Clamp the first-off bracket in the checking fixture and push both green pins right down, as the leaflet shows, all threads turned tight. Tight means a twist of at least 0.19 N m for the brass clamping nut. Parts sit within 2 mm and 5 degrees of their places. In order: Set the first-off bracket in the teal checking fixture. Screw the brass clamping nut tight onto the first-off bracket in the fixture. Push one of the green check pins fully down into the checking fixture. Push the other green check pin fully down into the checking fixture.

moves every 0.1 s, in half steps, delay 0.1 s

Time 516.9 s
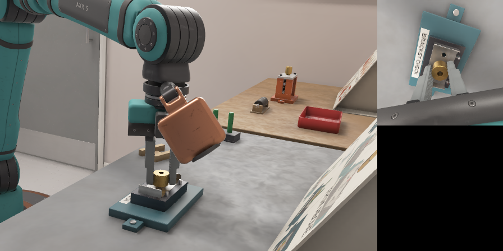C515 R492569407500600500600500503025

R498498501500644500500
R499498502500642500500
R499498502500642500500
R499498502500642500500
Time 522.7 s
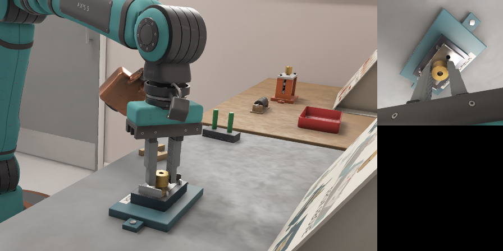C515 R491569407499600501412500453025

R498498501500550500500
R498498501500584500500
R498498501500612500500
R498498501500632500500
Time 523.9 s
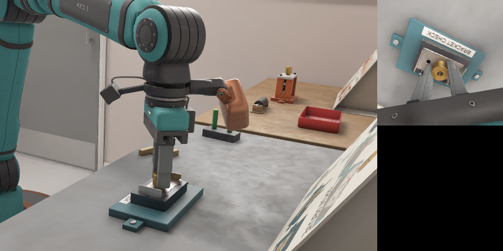C515 R492569407500600501482499598025

R498498501500644500500
R498498501500644500500
R498498501500644500500
R498498501500644500500
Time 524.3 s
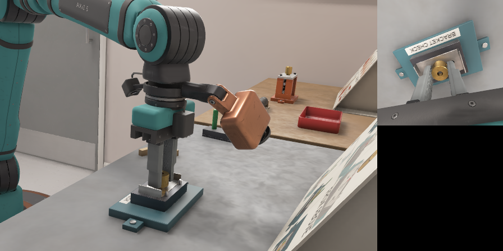C515 R492570407500600500559500581025

R498498501500644500500
R498498501500644500500
R498498501500642500500
R498498501500642500500
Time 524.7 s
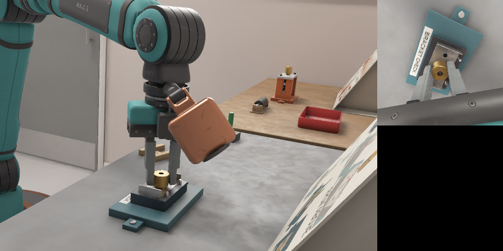C515 R492570407500600500599500514025

R498498501500642500500
R498498501500644500500
R499498502500644500500
R499498502500644500500
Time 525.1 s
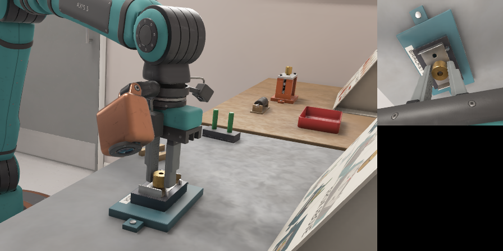C515 R491570407500600500579500438025

R499498502500644500500
R498498501500642500500
R498498501500642500500
R498498501500628500500
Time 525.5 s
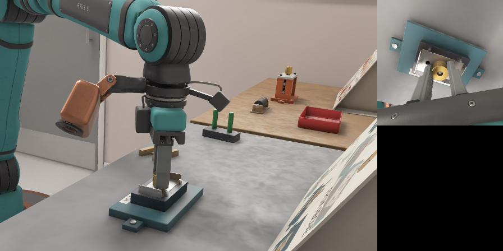C515 R491570407500600500510500400025

R498498501500610500500
R499498502500574500500
R499498502500542500500
hold
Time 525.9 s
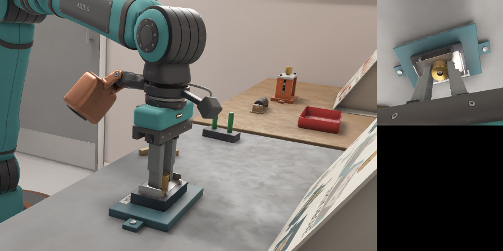C515 R491570407500600500454500411025

hold
hold
hold
R498498501500500500510
R498498501500500500508
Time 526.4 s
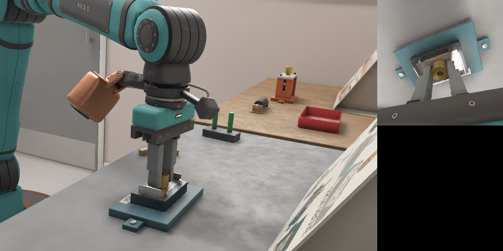C515 R491570407500600500450500413025

hold
hold
R499496502500490500500
R499496502500464500500
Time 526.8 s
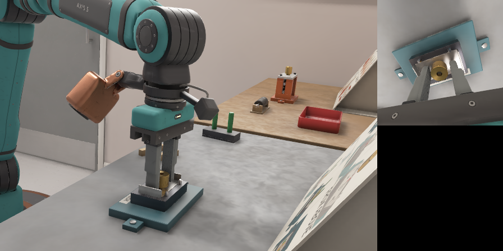C515 R491570407500600500450500413033

R499496502500432500500
R499498502498400499500
R499498504498376499500
R499498504498364499500
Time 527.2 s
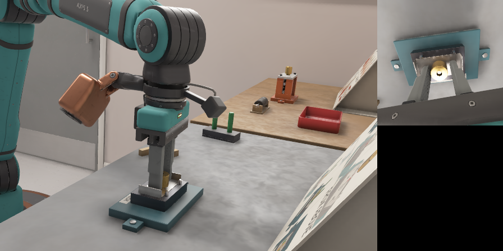C515 R491570407500600500478500402033

R499496504500358500500
R499496502500358500500
R499496502500358500500
R499498502498358499500
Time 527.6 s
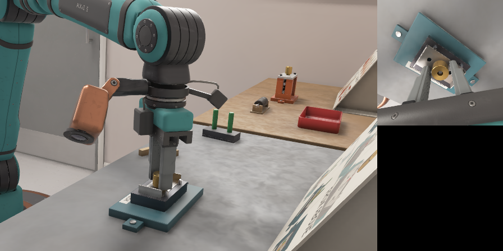C515 R491570407500600500553500415033

R499498502498356499500
R499496502498356499500
R499496502500356500500
R499496502500358500500
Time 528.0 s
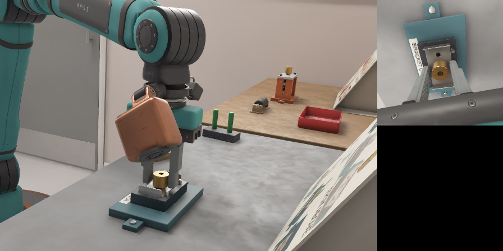C515 R491570407500600500598500479033

R499498504500358500500
R499498504501358498500
R499496504501358498500
R499496502501358498500
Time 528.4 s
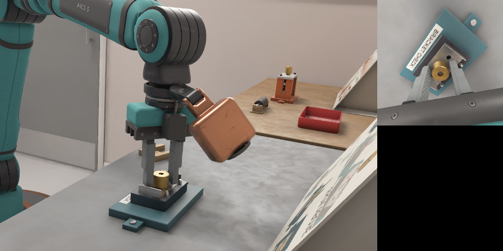C515 R491570407500600500583500556033

R499496502500356500500
R499498502500356500500
R499498502500356500500
R499498502500358500500
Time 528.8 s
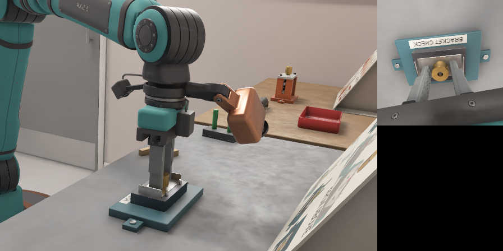C515 R491570407500600500517500599033

R499496502500358500500
R499496502500358500500
R499496502502356501500
R499498502501356502500
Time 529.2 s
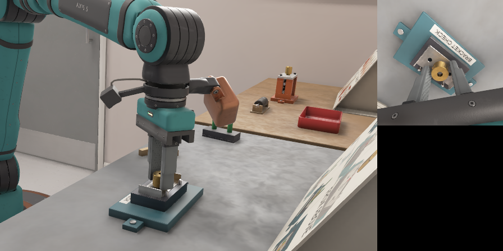C515 R491570407500600500441500580033

R499498502499358502500
R499498502499358502500
R499496504500364500500
R499496502500380500500
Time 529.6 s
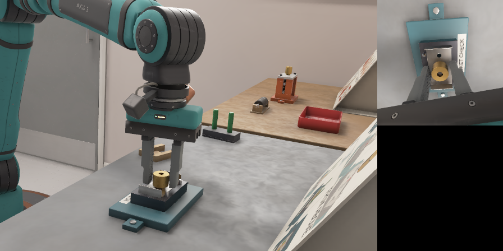C515 R491570407500600500401500513033

R499498502500406500500
R499498502499444502500
hold
R499496502499492502500
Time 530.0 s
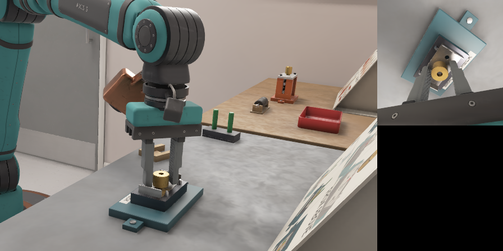C515 R491570407500600500410500456033

R499496504500498500467
hold
hold
hold
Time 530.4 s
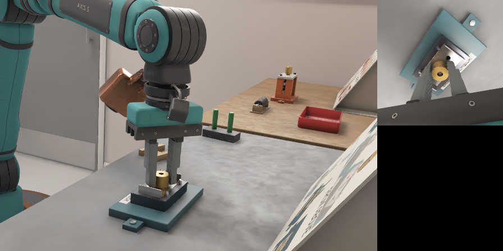C515 R492570407500600500412500453025

R498498501500510500500
R498498501500536500500
R498498501500566500500
R497498503500600500500
R497498503500624500500
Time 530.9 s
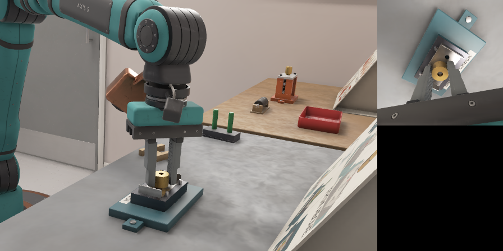C515 R492570407500600500406500467025

R499498504500638500500
R499498504500642500500
R499498502500644500500
R499498502500644500500
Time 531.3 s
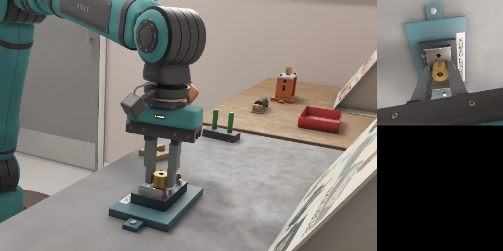C515 R492570407500600501407500537025

R499498502500644500500
R499498502500644500500
R499498502500644500500
R499498502500644500500
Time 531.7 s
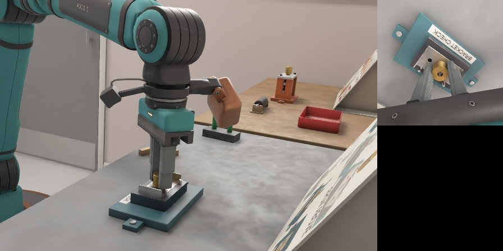C515 R491570407500600501463499593025

R499498502500642500500
R499498502500642500500
R499498502500642500500
R499498502500644500500
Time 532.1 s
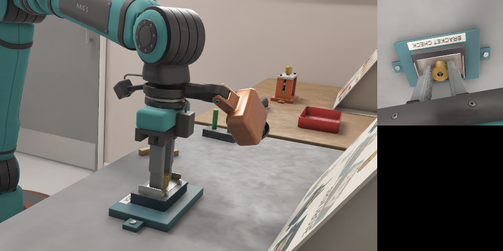C515 R491570407500600500541500591025

R499498502500644500500
R499498502500644500500
R499498502500642500500
R498498501500642500500
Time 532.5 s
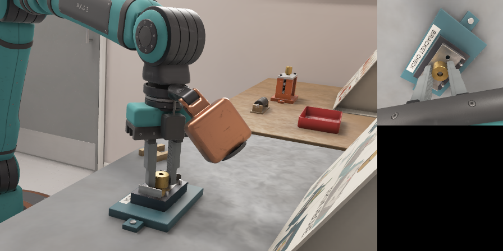C515 R492570407500600500594500533025

R498498501500642500500
R498498501500644500500
R498498501500644500500
R498498501500644500500
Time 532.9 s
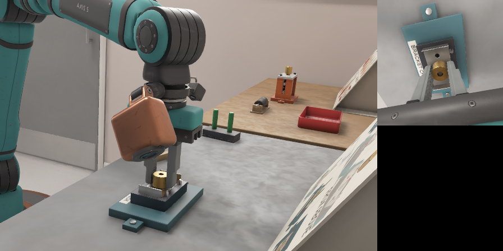C515 R492570407500600500589500455025

R498498501500642500500
R498498501500642500500
R498498501500642500500
R498498501500636500500
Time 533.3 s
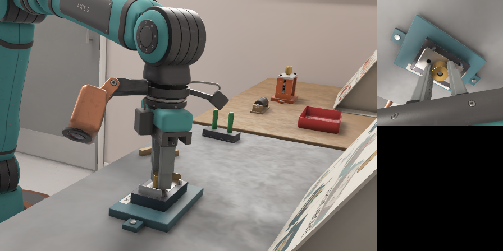C515 R492570407500600500530500405025

R498498501500620500500
R498498501500594500500
R498498501500558500500
hold
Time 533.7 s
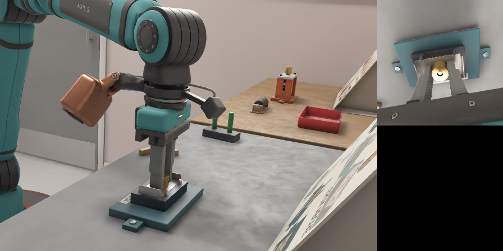C515 R492570407500600500461500408025

hold
hold
hold
R498496501500500500510
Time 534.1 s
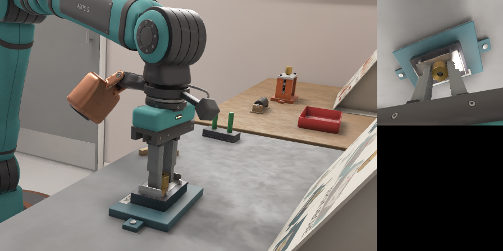C515 R492570407500600500450500413025

R498496501500500500508
hold
hold
R499498504500496500500
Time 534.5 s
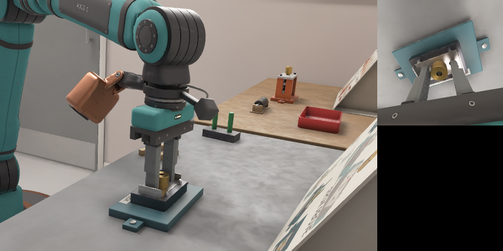C515 R491570407500600500450500413035

R499498504500478500500
R499498504500450500500
R499496502498416499500
R499496502498386499500
